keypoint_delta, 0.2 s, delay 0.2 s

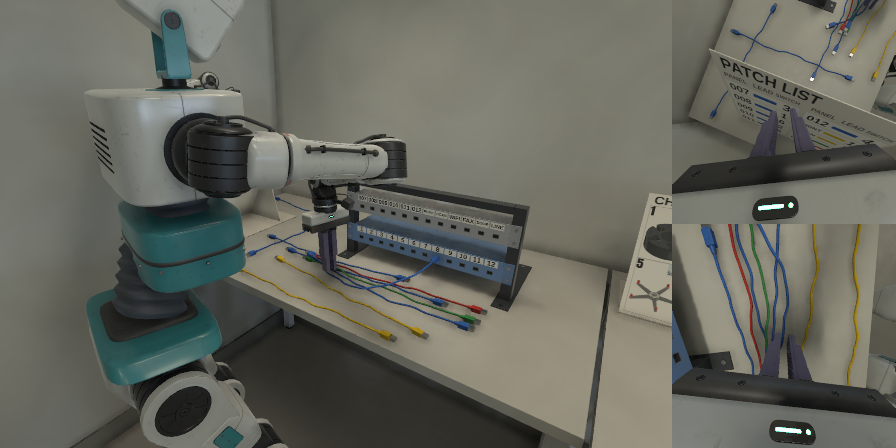R -19 499 946, 6 100 -7, -78 0 -62, 12. L -350 261 1354, 34 94 -4, -11 0 -99, 23. Base. Camera 530, 0 36 93, 100 0 0

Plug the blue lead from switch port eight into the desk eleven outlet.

R502509501499499501499499500 L500500500
